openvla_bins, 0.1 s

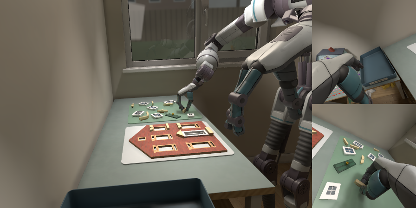R 185 27 1342, 4 96 27, -93 -6 37, 6, tips 21 46 153, 29 72 154, 6 71 154. L 206 23 396, 5 96 26, 95 -12 28, 119, tips 21 13 152, 30 -130 154, 6 -130 154. Base. Camera 418, -5 -96 -26

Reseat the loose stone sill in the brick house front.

128 122 125 128 128 128 0 128 128 128 128 128 128 128 128 128 128 128 128 128 128 128 255 128 128 128 128 128 128 128 128 128 128 128 128
